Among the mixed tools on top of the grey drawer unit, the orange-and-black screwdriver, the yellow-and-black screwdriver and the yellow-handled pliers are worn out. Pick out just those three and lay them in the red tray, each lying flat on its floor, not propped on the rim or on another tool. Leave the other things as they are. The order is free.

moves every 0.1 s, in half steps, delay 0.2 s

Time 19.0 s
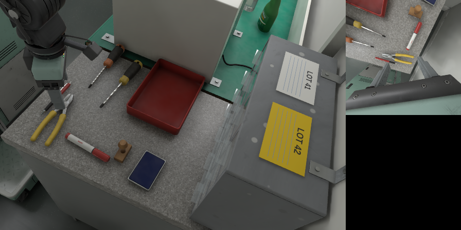C555 R455627345500600500519500402073e400505364

R482520512500458500500
R483520510500458500500
R482518512500458500500
R482520512500460500500
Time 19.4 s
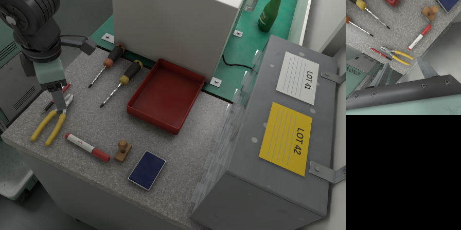C555 R451631347500600500545500411073e400506363

R483520510500460500500
R481520509500458500500
R483518510500458500500
R482520512500458500500
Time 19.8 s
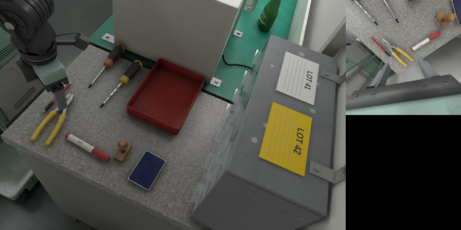C555 R448635349500600500568500426073e401506360

R482522512500458500500
R482526512500458500500
R483534510500460500500
R483546508500464500500
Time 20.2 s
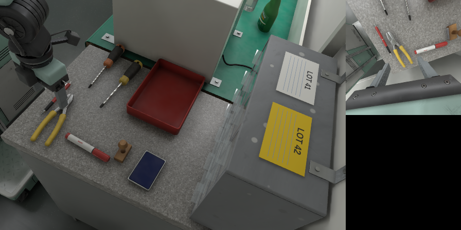C555 R445640350500600500586500448073e401508358

R485562509500470500500
R491560505499480497500
R496550505498490499500
R497530501500496500500
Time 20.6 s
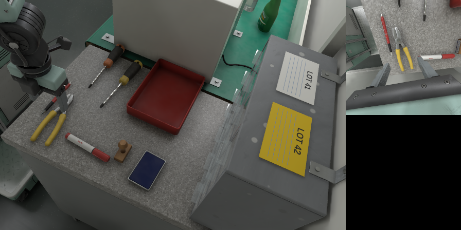C555 R442650352500600500595500469073e407512355

hold
hold
hold
hold
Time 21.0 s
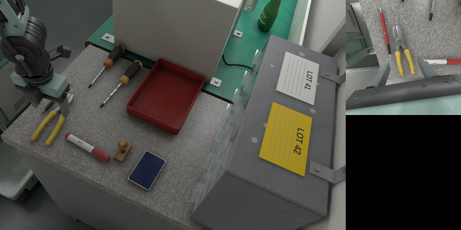C555 R442655352500600500596500472073e413516354

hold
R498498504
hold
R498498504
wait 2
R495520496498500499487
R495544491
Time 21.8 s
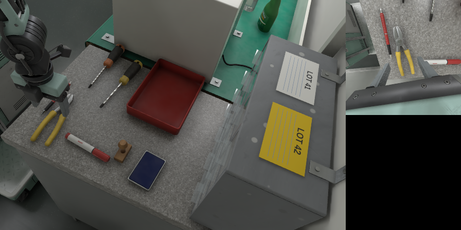C555 R442655352500600500596500472073e413516354

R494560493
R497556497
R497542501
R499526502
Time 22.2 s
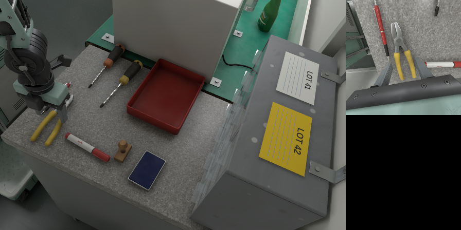C555 R441663351500600500596500472060e419520354

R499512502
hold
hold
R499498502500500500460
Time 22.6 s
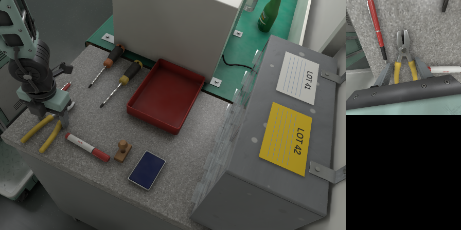C555 R441668351500600499596500472060e426526355

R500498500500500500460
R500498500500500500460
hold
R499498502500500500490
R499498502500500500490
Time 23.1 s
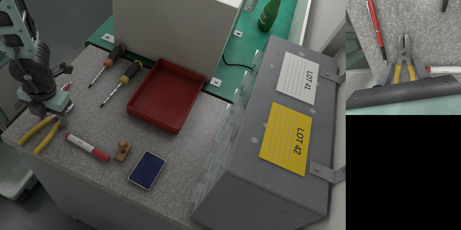C555 R441668351500600500596500472048e426526355

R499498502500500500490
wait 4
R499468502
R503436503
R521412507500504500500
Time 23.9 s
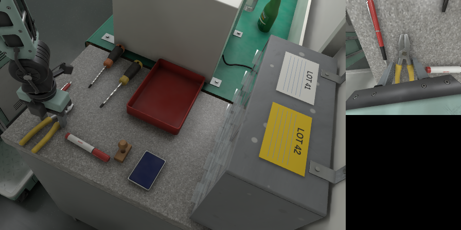C555 R441668351500600500596500472048e426526354

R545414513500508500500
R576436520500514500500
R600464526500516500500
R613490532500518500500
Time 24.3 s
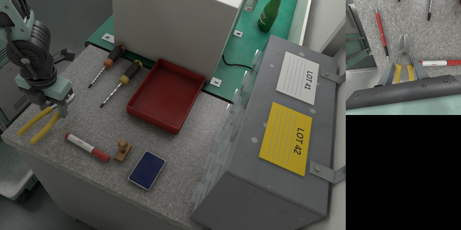C555 R445655352500600500595500469048e414517354

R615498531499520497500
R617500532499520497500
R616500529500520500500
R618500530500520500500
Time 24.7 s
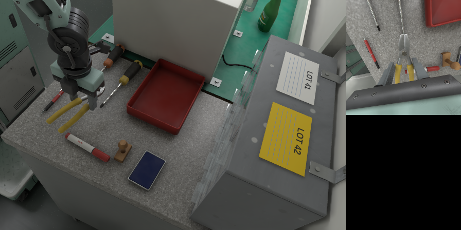C555 R465651357500600500591500459048e420520356

R615500531500520500500
R615498531499520497500
R615498531499520497500
R615498531499520497500
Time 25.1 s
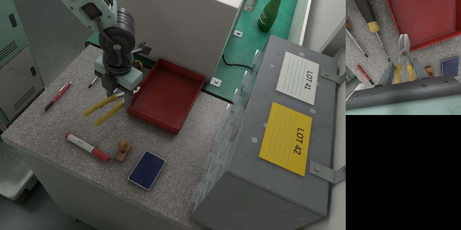C555 R487652362499600500585501447048e431529360

R613500530500520500500
R602498527500518500500
R588498523498516499500
R566496518499512497500
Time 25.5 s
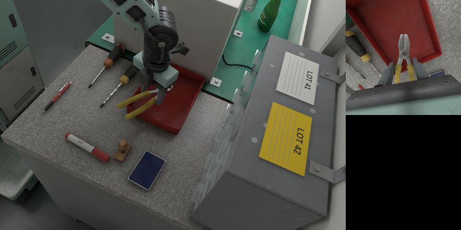C555 R509652368500600500577500436048e442541365

R543498510
R522496505501504498500
R509498504
R501496503
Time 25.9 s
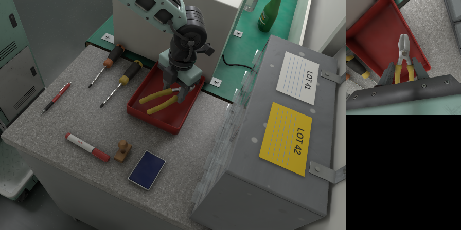C555 R523652371500600500571500430048e449551369

hold
hold
hold
hold
R498496499
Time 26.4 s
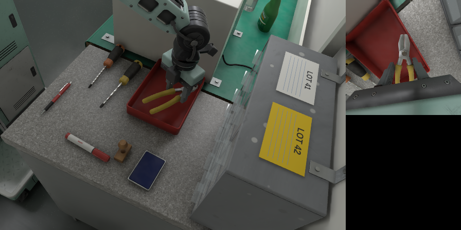C555 R525652372500600500571500429048e449553370

hold
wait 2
R500498504499494502500
R504498511499488502500
R508500521499476502500
